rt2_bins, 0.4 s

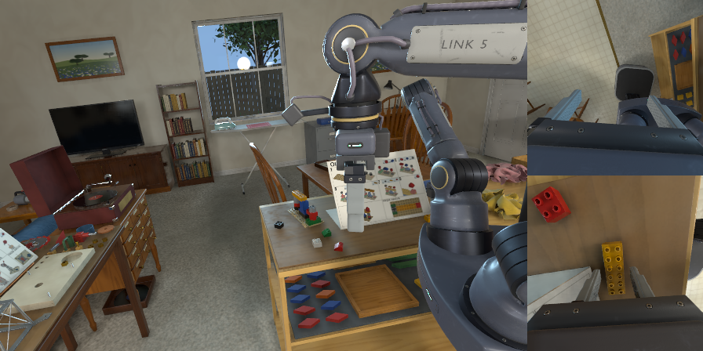R 6 -536 43, 0 0 -100, -34 94 0, 48. L 352 271 463, 0 0 -100, 0 -100 0, 110. Base. Camera 358 686 661, 29 -90 -33, -96 -27 -11

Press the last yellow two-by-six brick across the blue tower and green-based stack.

0 128 127 118 129 129 128 236 128 128 128 128 128 128 0 128 128 128
